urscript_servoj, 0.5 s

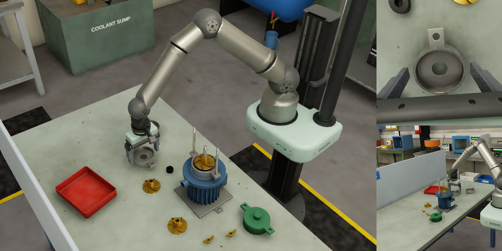R joints 38 46 23 95 -24 44 -90, 557 -203 33, 0 0 -100, 100 -6 0, 104. Torso joints 461. Base. Camera 1121 710 1117, -49 -57 -66, -76 65 1
servoj([0.6637, 0.8011, 0.4082, 1.6606, -0.4260, 0.7690, -1.5647])
rq_move(15)
set_torso([0.461])
set_base([0.000, 0.000, 0.0000])

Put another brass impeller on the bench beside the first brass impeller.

servoj([0.6924, 0.6291, 0.4778, 1.6573, -0.3451, 0.9374, -1.5962])
rq_move(153)
set_base([0.000, 0.000, -0.0003])
